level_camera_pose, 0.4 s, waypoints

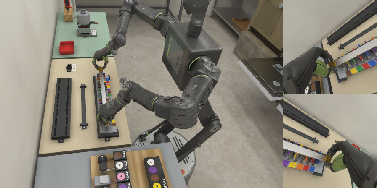R -171 850 1150, -1 100 0, -100 -1 1, 20, tips 15 29 124, 24 64 125, 6 64 125, -9 40 58, -21 39 53. L -85 849 729, 0 100 -1, 97 0 26, 18, tips 19 -31 124, 24 -65 125, 5 -63 124, -10 -40 57, -21 -41 51. Base. Camera 947, 6 67 74, 100 -9 0
R457713537499600500400499501020t500500500i500500500m500500500r500500500l500500500 L479712432500600499597500526018t500500500i500500500m500500500r500500500l500500500 B500500500

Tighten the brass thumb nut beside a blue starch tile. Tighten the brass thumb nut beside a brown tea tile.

R457713537500600500400500500005t501516495i499493498m500491497r499502498l500501499 L479713432500600500599500488002t495471488i498516495m500513494r500498499l500499500
